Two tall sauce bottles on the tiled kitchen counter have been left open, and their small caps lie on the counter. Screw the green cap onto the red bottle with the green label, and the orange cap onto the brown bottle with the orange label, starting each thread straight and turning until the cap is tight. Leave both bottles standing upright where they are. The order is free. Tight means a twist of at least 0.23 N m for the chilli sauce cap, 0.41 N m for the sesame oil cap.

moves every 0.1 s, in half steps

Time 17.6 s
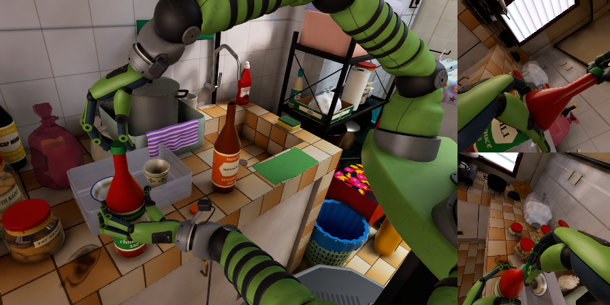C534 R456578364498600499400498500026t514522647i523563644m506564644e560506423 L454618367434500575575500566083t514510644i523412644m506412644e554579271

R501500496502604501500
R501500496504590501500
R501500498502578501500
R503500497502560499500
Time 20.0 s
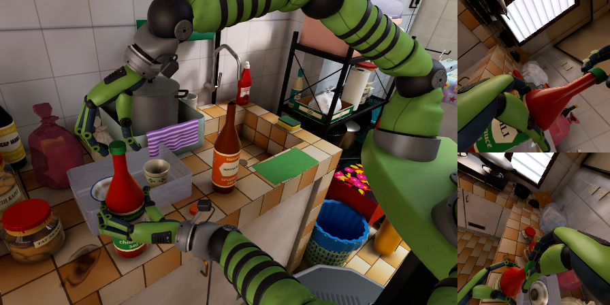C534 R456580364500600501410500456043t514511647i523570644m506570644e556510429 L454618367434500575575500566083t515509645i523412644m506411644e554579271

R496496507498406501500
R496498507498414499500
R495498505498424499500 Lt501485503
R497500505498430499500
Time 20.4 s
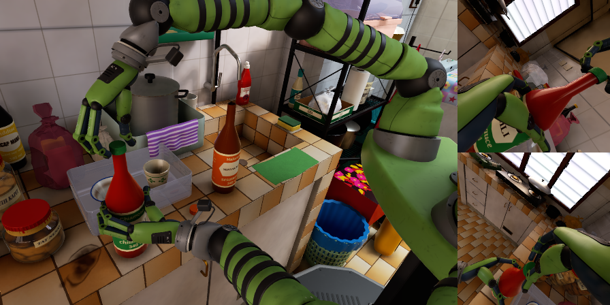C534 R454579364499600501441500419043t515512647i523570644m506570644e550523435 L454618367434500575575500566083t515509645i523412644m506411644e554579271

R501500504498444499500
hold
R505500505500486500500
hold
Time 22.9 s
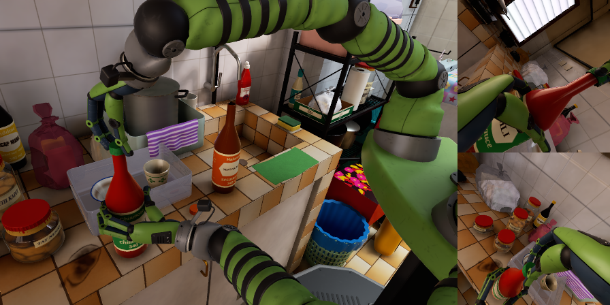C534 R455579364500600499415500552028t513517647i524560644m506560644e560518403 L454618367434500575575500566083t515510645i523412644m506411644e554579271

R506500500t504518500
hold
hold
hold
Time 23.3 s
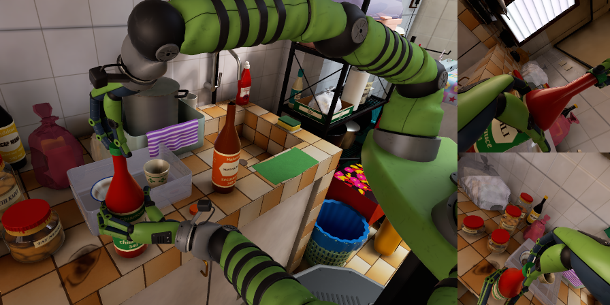C534 R455579364500600500419500559028t515517647i524560644m506560644e560524399 L454618367434500575575500566083t515510645i523412644m506411644e554579271

R504500501500498500500t501511501i498492498m500496499 Lt500481504i499517498m500509499
R504500501500494500500t500502500i500499500m500499500 Lt501475504i499521497m500511498
R505500503500490500500t500499500i500501500m500501500 Lt501474504
R505502503500482500500t500498500i500501499m500501499 Lt501474504m500512498
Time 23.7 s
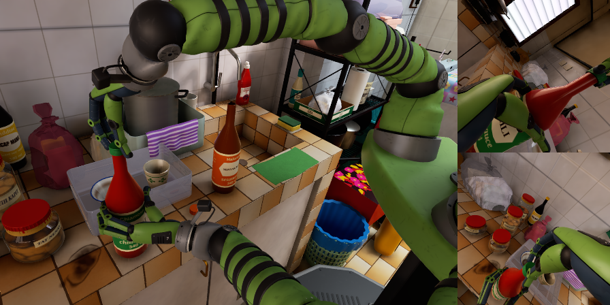C534 R455580364500600500417500556032t515515647i524563644m506561644e560523400 L454618367434500575575500566083t515509644i523412644m506411644e554579271

R503502505499458498500t500498500i500501499m500502499
R503502505499432498500t500498500i500502500m500503500
R503498505498410499500t500495499i500507500m500509500
R503498505498398501500t500494499m500507500
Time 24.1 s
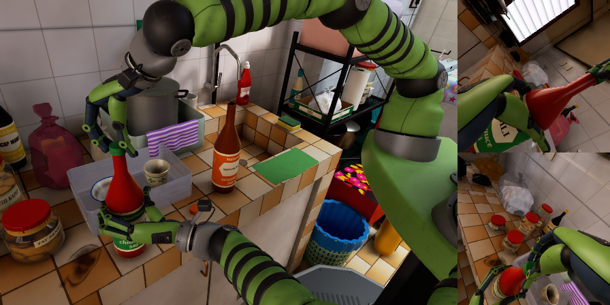C534 R455580364501600501402501521041t515511646i524568644m506568644e561512409 L454618367434500575575500566083t515509644i523412644m506411644e554579271

R502498506498392501500t500496500
R502498506498392501500t500501500i499501500
R500498506498396501500t500503500
R499496504498400501500t500503500
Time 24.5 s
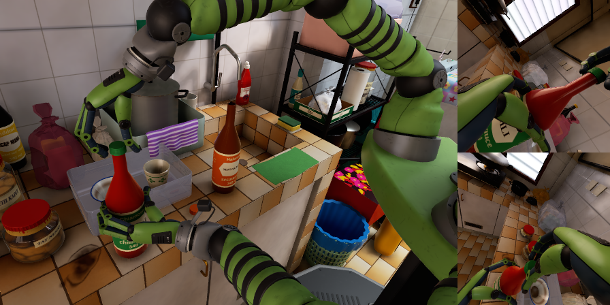C534 R455581364501600502408501460044t515511646i523570644m506570644e557510426 L454618367434500575575500566083t515509644i523412644m506411644e554579271

R497496505496402501500
R495496505496402499500
R496498507496412499500
R498500507498440499500
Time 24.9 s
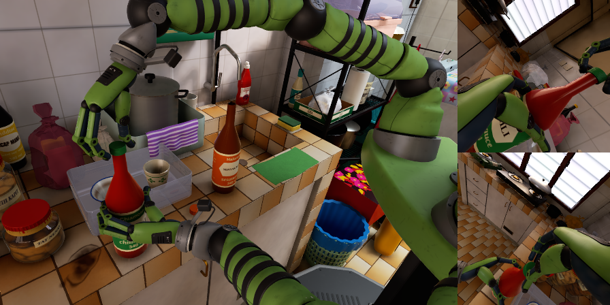C534 R454580364500600501442501418043t515512646i523570644m506570644e550523433 L454618367434500575575500566083t515509644i523412644m506411644e554579271

R502500506
hold
hold
hold
R503498503498504501500t500504500i500496500m500496500
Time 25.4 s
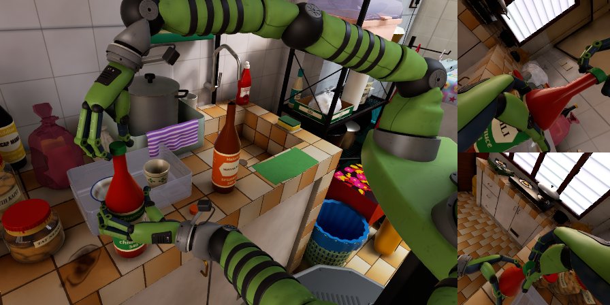C534 R454581364500600501449501414043t515512646i523570644m506570644e549528431 L454618367434500575575500566083t515509644i523412644m506411644e554579271

R503496503498506501500t500505500i500495500m500495500
R503496505498508501500t501500500i500495500m500495500
R503496503500508500500t500498500i500495500m500495500
R503498503500512500500i500495500m500495500
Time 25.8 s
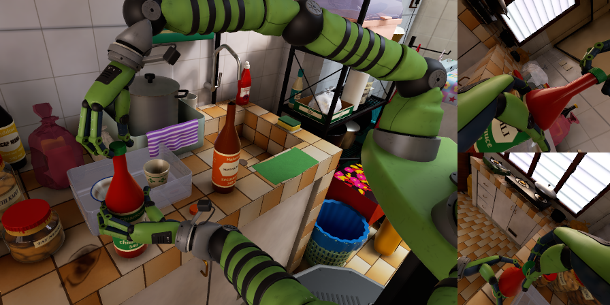C534 R454580365500600500445500417035t515513646i523564644m506563644e549527433 L454618367434500575575500566083t515509644i523412644m506411644e554579271

R505498503501520502500i501500500m500495500
R505498503501542502500i500501500m500495500
R507498502500568500500m500498500
R507498502500586500500t500513501i498490497m500496498e533424477
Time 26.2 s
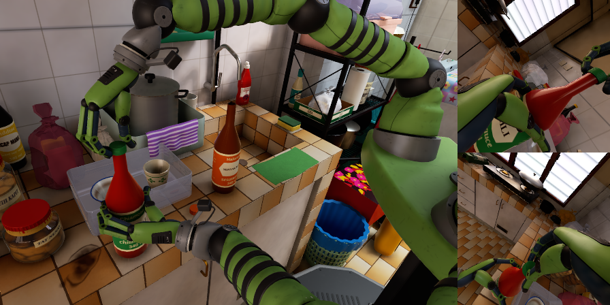C534 R454580364500600500425500434035t515513646i523564644m506560644e551520434 L454618367434500575575500566083t515509644i523412644m506411644e554579271

R508498500498592501500t501530500i498481493m499491495
R507498502501584502500t503543497i497475489m499486493
R505498503501570502500t504540497
R504500501500558500500t505540497i495473489m500484493
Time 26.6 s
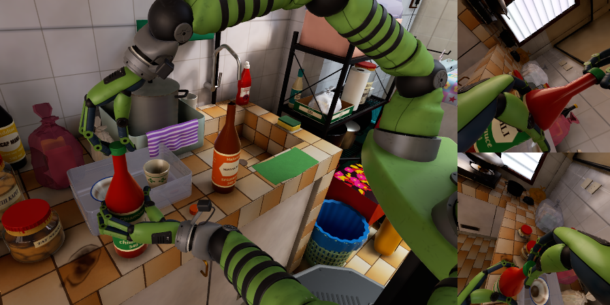C534 R455580364500600499403500475027t512519647i524562644m506560644e558508426 L454618367434500575575500566083t515509644i523412644m506411644e554579271

R502500501500552500500t506537497
R504500501500546500500t506532498i496475490m500485494
R504500501502540499500t506531498
R504500501502536499500t505536497i498473488m500484493
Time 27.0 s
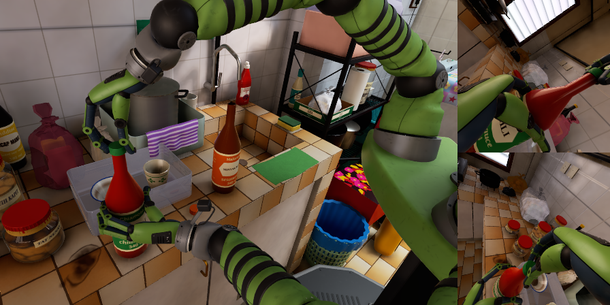C534 R455580364500600499400500501027t514519647i522563644m506559644e561507418 L454618367434500575575500566083t515509644i523412644m506411644e554579271

R504500501502534499500t505539496i497472488
R504500501502534499500
R504500501500534500500
R504500501500534500500
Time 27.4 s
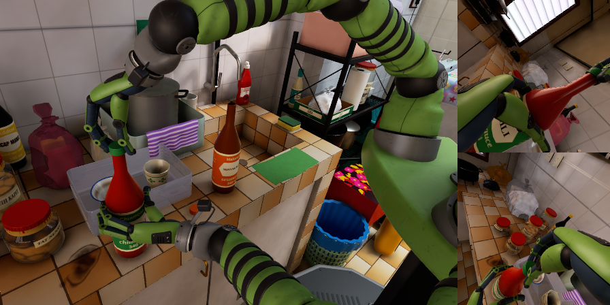C534 R455580364499600499402499521026t513519647i523562644m506559644e562508412 L454618367434500575575500566083t515509644i523412644m506411644e554579271

R504500501500534500500
R504502501501532498500
R504502501501532498500
R502502501499534498500t508539497
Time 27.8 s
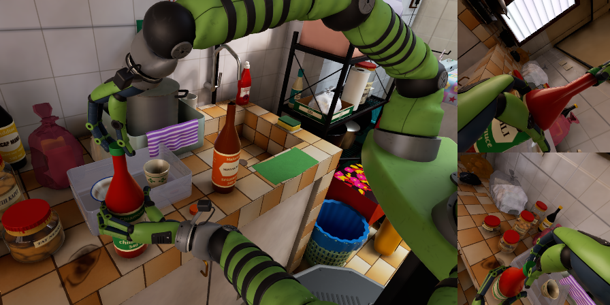C534 R455580364499600500408500539026t512520647i523562644m506560644e562512406 L454618367434500575575500566083t515509644i523412644m506411644e554579271

R504500501500534500500 Lt502474505i498522497m499512498
R504502501500534500500
R504502501499534498500
R505502503499526498500t510538496
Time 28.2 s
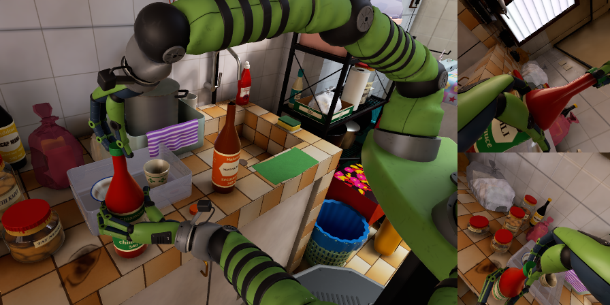C534 R455580363499600499417500556025t511520648i523561644m506560644e561519401 L454618367434500575575500566082t515508645i523412644m506411644e554579271

hold
hold
Rt512539495
hold
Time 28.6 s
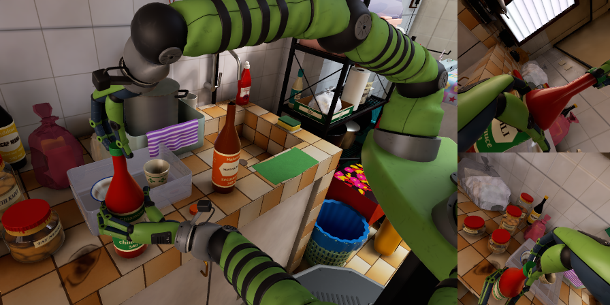C534 R455580364499600500419499559026t511519647i523561644m507560644e561522399 L454618367435500576576500565082t515508645i523412644m506411644e554579271

Rt511533498i496477491m499486494 Lt502479504i499519498m500510499
R503502503499496498500t504514501i498490497m499494498 Lt501491502i500508500m500504500
R503502503499488498500t499500501i500500499m501500500 Lt500501501i500499500m500499500
R503502505499482498500t499499501i500501500m501501500 Lt500501501
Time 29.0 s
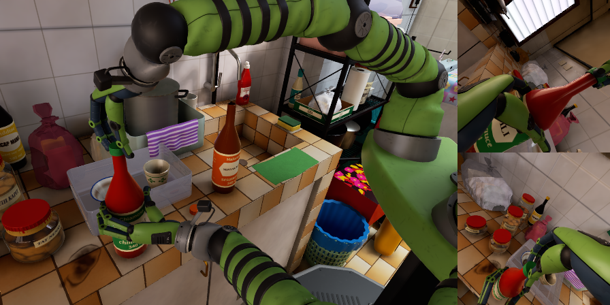C534 R455580364499600500417500556030t510517647i524563644m507561645e561521400 L454618367434500576576500566085t515509645i523410644m506410644e554579271

R505500505499482498500t500499501i500502500m500501500 L501498502t500499500i500499500m500499500
R505500505500486500500t501499500i500502500m500502500 L500498500t500503499i500498500m500498500
R505498503500490500500t501496499i500504499m500505499 L499498498t499508498i500495500m500495500
R510482508500494500500t502488498i500512499m500514499 L509498487t500514497i500487499m500487499
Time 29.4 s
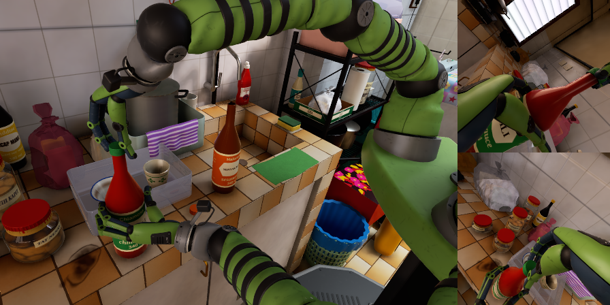C534 R455581364500600500413500549038t511513647i524567644m507565644e561517402 L454618366434500575575500566094t515515644i523406644m506406644e554579271

R521460515500496500500t503482497i499516500m499517499 L522496473t500516496i500484500m500484500
R537460531500494500500i500514500m499515499 L539498461t501510497i500487500m500487500
R557482545500490500500t502494499i500507500m500507500 L552498455e537500451
R569508558500488500500i500502500e540400566 L558502453501502502500m500497499
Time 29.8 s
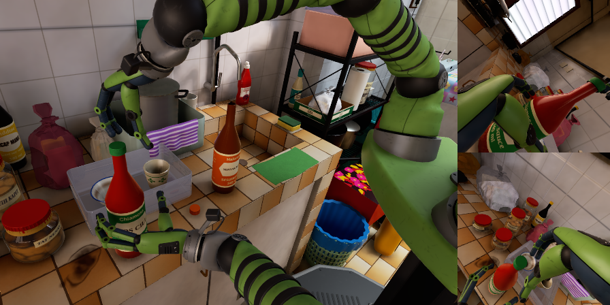C534 R461576369500600500411500545069t514498645i523583644m506582644e565506407 L460619360434500575575500566118t515527641i523390644m506390644e558578265

R582538565499480498500e544406571 L571504450501510502500
R585564570499470498500e540418572 L584508451501520502500
R585590568499462498500e533438562 L594512463500534500500
R577606564499458498500e519460549 L592516482500548500500
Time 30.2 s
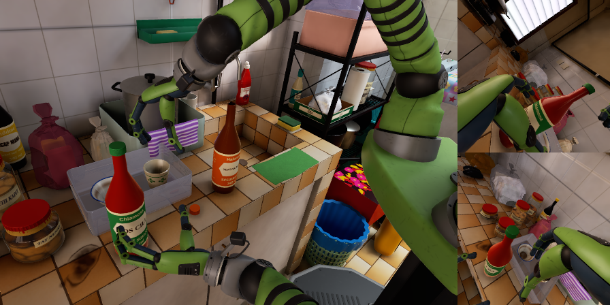C534 R475587380500600500404500529069t515499645i523583644m506582644e573490419 L474620353444499583583500556118t515527641i523390644m506389643e568577254

R567618557499456498500e506484531 L586520504500558500500
R558626553499456498500e495500514 L579522518500562500500
R552622546499458498500e492512492 L567522532500558500500
R547614543500462500500e497518457 L554520539498552501500
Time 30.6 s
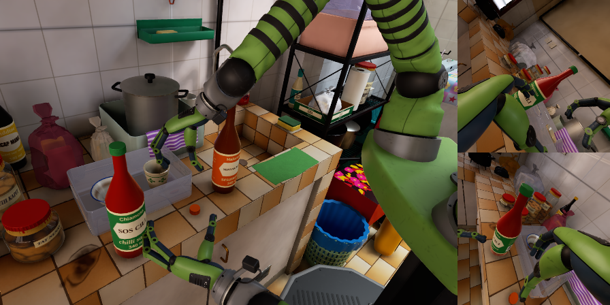C534 R484608388501600500400500504069t515499645i523582644m506582644e574488422 L489624356474499597597500526118t515527641i523390644m506389643e575575247

R543598538499470498500e490522463 L542516541498542501500
R535576532499478498500e475522515 L530510535498532501500
R526554526499486498500e463522562 L522508529500524500500
R518542522498488501500e460522581 L518506528500518500500
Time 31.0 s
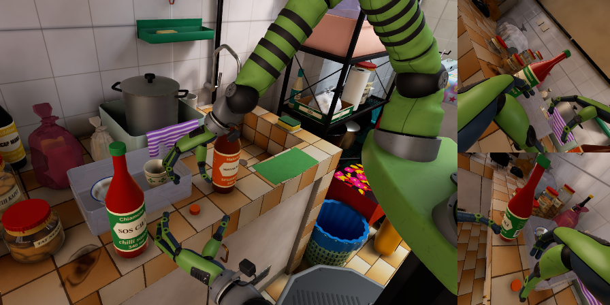C534 R489621393501600501400501491069t515499645i523582644m506582644e571492422 L495626362492499600600500508118t515527641i523390644m506389643e572573249

R518540520498488501500e464526574 L516504529500516500500
R519542518500490500500e466528565 L518504530500516500500
R517538518500492500500e471528555 L516506529500514500500
R512526513e480520534 L512502522500510500500
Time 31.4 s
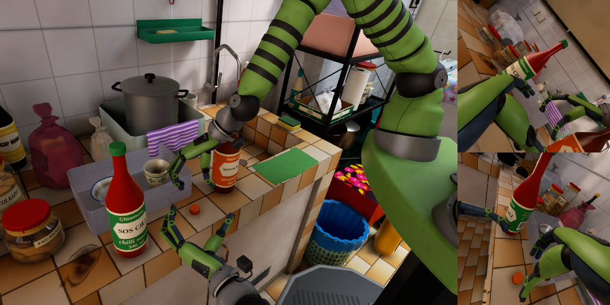C534 R492628396501600501401501486069t515499645i523582644m506582644e565496433 L497627367501499600600500499118t515527641i523390644m506389643e568572252

Re490512517
hold
L502498501
hold
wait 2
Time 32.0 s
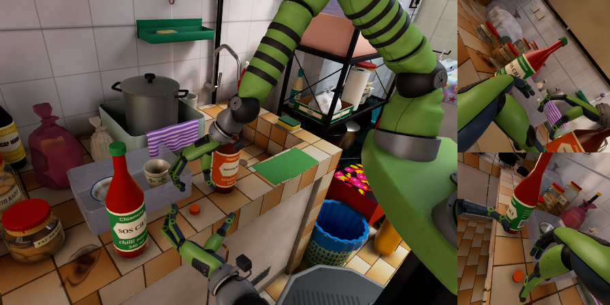C534 R492629397501600500401501485069t515499645i523582644m506582644e564497436 L498627367502499600600500498118t515527641i523390644m506389643e567572253

R500498500
hold
hold
hold
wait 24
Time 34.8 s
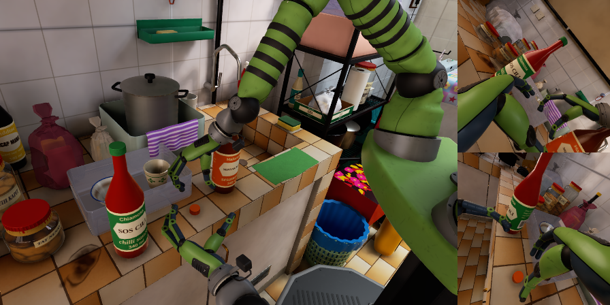C534 R492629396501600500401501485069t515499645i523582644m506582644e564497435 L498627367502499600600500498118t515527641i523390644m506389643e567572253

R501516502t500503500i500496500m500496500
R499536502499498502500t500504500i500495500m500495500
R499560502t500504500i500495500m500495500e463554522
R499574504499498502500t500505501i500495500m500495500e457566526
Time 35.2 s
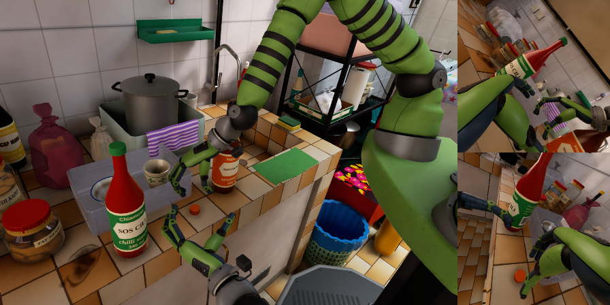C534 R491636397501600500401501485059t515503645i523577644m506577644e561501438 L498627367502499600600500498118t515527641i523390644m506389643e567572253

R501578502t500505501i500495500m500495500e460568519
R501572502t500505501i500495500m500495500e461568519
R501560502t500504500i500495500m500495500e470556512
R502546501t500504500i500495500m500495500e477544508
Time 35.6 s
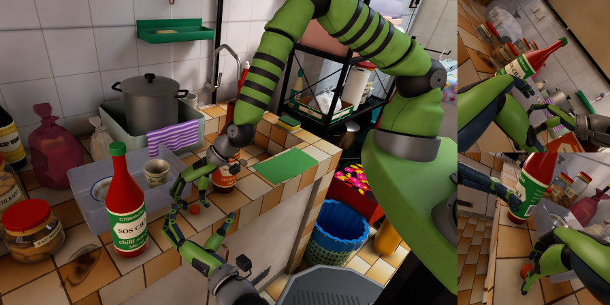C534 R491648397500600500401500484047t515509646i523571644m506570644e555512440 L498627367502499600600500498118t515527641i523390644m506389643e567572253

R502528501t500504500i500495500m500495500e486530508
Rt500505500i500495500m500495500e493516504
Rt500505500i500495500m500495500
Rt500505500i500495500m500495500
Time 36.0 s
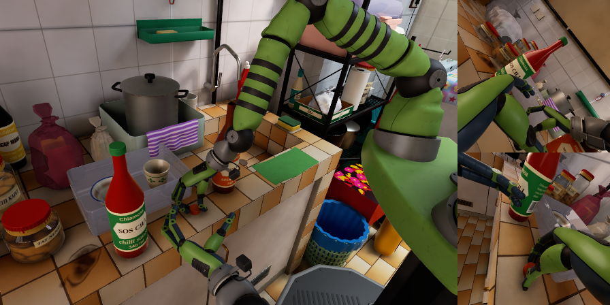C534 R491650396500600500401500484033t515516646i523564644m506564644e553515441 L498627367502499600600500498118t515527641i523390644m506389643e567572253

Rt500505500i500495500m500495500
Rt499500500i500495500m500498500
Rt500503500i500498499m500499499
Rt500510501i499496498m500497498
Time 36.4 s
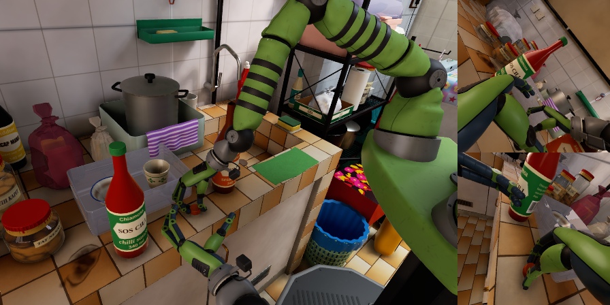C534 R491650396500600500401500484030t515517647i523561644m506562644e553515441 L498627367502499600600500498118t515527641i523390644m506389643e567572253

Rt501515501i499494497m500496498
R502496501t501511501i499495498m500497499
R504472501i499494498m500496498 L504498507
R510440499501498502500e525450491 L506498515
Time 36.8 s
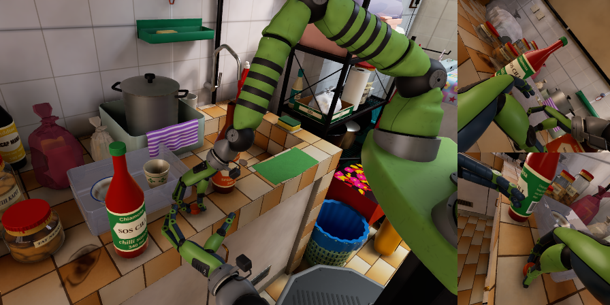C534 R491648396500600500401500484028t515519647i523561643m506562644e553515441 L498627368502499600600500498118t515527641i523390644m506389643e567572253

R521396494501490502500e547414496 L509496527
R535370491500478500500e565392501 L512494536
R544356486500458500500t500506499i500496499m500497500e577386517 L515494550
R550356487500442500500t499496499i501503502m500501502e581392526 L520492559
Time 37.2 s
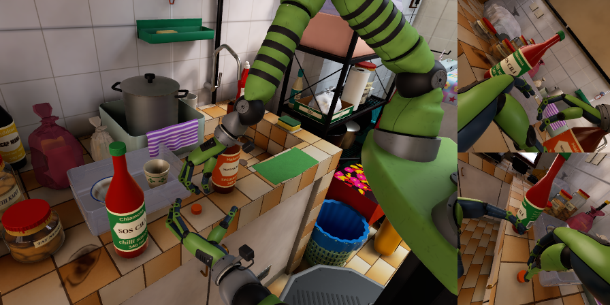C534 R496627395499600500405499470011t516530647i522554641m506557642e563499442 L500627374502499600600500498118t515527641i523390644m506389643e566574254

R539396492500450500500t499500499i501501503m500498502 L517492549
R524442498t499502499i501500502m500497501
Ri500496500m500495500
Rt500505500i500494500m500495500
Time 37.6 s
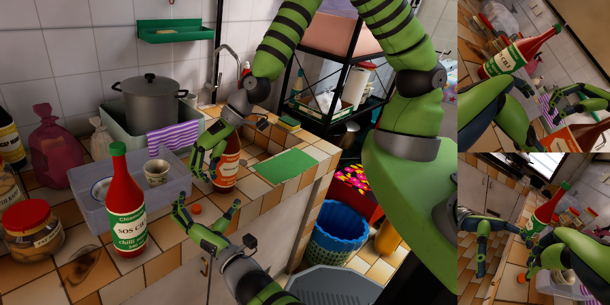C534 R500617394499600500412499453008t515531646i523554644m506554644e570489446 L501626379502499600600500498118t515527641i523390644m506389643e566577256

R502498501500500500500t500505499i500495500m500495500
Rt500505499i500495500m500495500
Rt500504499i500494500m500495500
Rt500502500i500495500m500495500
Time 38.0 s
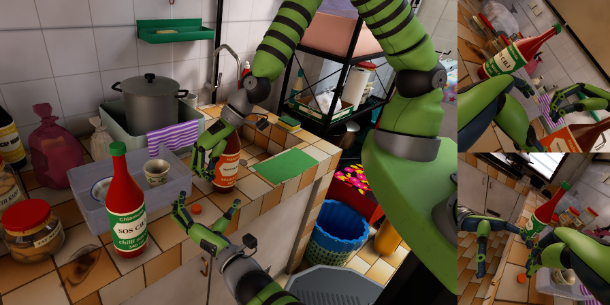C534 R500617394499600500412499453000t515537645i524548645m506548644e571489446 L501626379502499600600500498118t515527641i523390644m506389643e566577256

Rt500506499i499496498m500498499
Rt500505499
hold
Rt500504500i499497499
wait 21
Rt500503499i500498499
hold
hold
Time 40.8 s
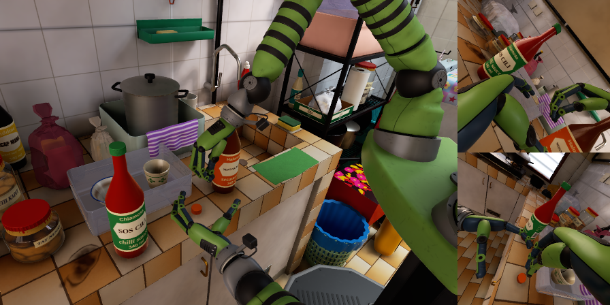C534 R500617394499600500412499453000t515538645i524547644m506548644e571489446 L501626379502499600600500498118t515527641i523390644m506389643e566577256

Rt501504500i499497499
Rt501503500
hold
Rt500504500
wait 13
Rt500503500
hold
hold
Rt501504500
hold
Rt501504499
hold
Rt500504499
hold
Rt500503500
hold
hold
hold
hold
hold
hold
hold
hold
hold
hold
Rt501504500
hold
hold
hold
hold
Rt500503500
hold
Rt500503499
hold
hold
R497506503500504500500t500501500i500500499m500501500
R493516506500508500500t500486501i502513501m500513501
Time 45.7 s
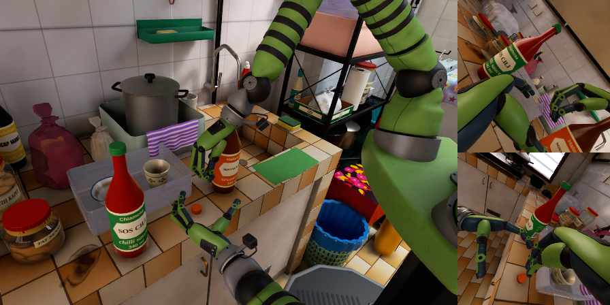C534 R500618394499600500411499454000t515538645i524548644m506548644e570489446 L501626379502499600600500498118t515527641i523390644m506389643e566577256

R488526507500514500500t500469501i502526501m500522501
R486532508500520500500t500464499i500530500m500525500
R482532509500524500500t500476498i498521499m500518499
R484534510500524500500m500512500
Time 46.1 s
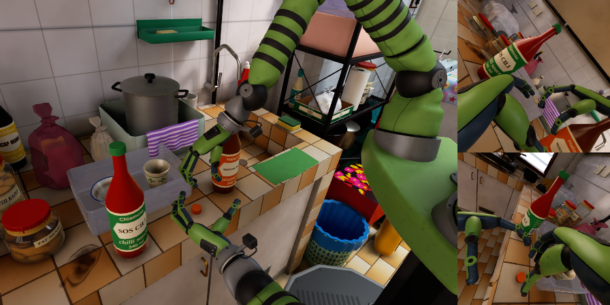C534 R497623395500600500407500463058t515503645i524579644m507575644e567492444 L501626379502499600600500498118t515527641i523390644m506389643e566577256

R484532510500524500500m500506500
R484530510500522500500
R486528508500520500500e483522476
R487526506500518500500
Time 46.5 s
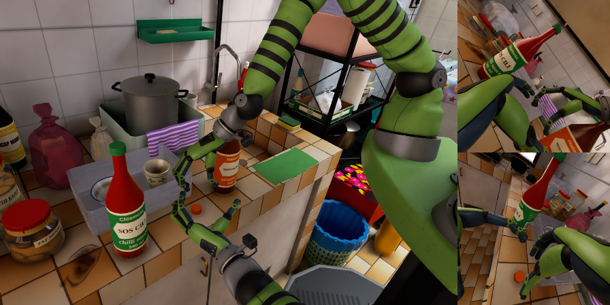C534 R494628396500600500403500476064t515502645i523582644m507581644e564496441 L501626379502499600600500498118t515527641i523390644m506389643e566577256

R489522505500514500500
R489518507500512500500
R495512505
hold
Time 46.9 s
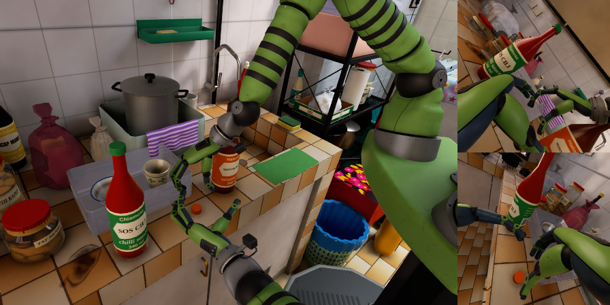C534 R492632397501600500401501483064t515502645i523582644m507581644e562499438 L501626379502499600600500498118t515527641i523390644m506389643e566577256

R501500502
hold
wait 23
R502514501t500501500i500499500m500499500
R502532501t500505501i500495500m500495500
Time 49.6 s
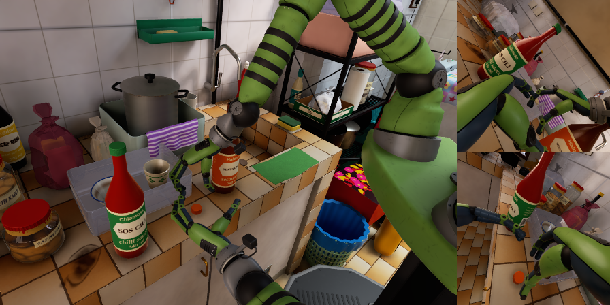C534 R492632397500600500401500483064t515502645i523582644m507581644e562500438 L501626379502499600600500498118t515527641i523390644m506389643e566577256

R502554501501500502500
R502566501t500505501i500495500m500495500e465558516
R502568501t500504500i500494500m500495500e466560513
R502562501t500504500i500494500m500495500e470556510
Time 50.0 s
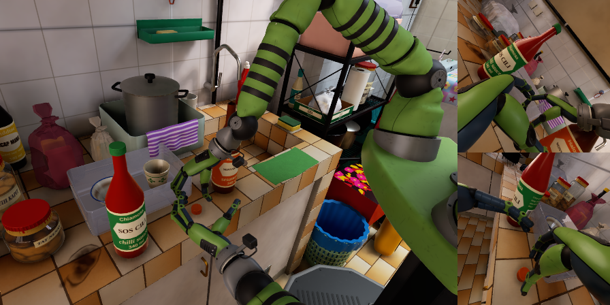C534 R492643397500600501401500483051t515508646i523575644m506574644e556508440 L501626379502499600600500498118t515527641i523390644m506389643e566577256

R502552501t500504500i500494500m500495500e475548509
R502540501t500505501i500494500m500495500e479542508
R502524501t500505501i500494500m500495500e487526506
R502512501498500501500t500505500i500494500m500495500e493516504
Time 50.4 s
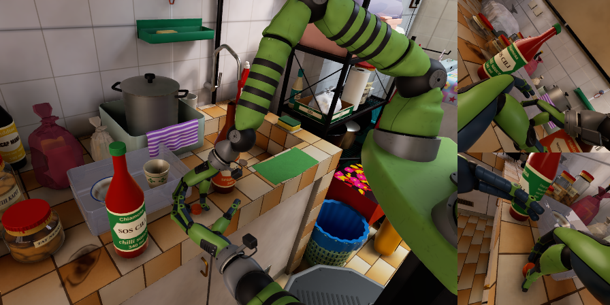C534 R492650397500600501401500483040t515513647i523568644m506568644e553515442 L501626379502499600600500498118t515527641i523390644m506389643e566577256

Ri500494500m500495500
Rt500504500i500494500m500495500
Rt500505500i500497500m500495500
Rt500501500i500500499m500494500
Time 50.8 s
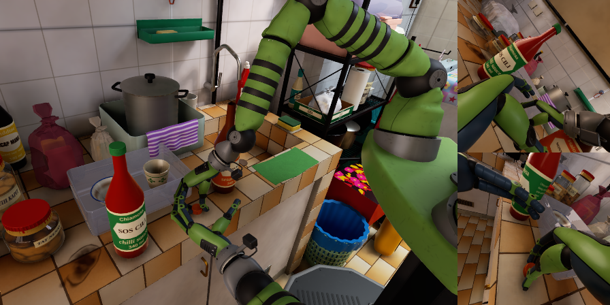C534 R492651397500600500401500483031t515515646i524561644m506562644e553515442 L501626379502499600600500498118t515527641i523390644m506389643e566577256

Rt500504500i499496498m500499499
Rt500509501i499493498m500498498
Rt500516501i499490497m499497497
R501498502t501516501m499496498
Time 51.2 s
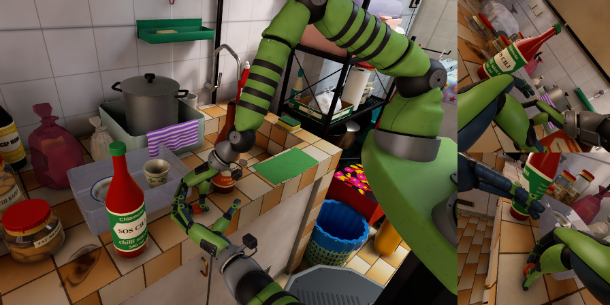C534 R492651397500600500401500483030t514515647i523559643m506561643e553515442 L501626379502499600600500498118t515527641i523390644m506389643e566577256

R505478503t501516501 L508500500
R509450502m500495499 L518500497
R523414500501496502500i498491497e539426498 L529502494
R540386495500490500500t501510500i498493498m500496498e558400499 L538500494
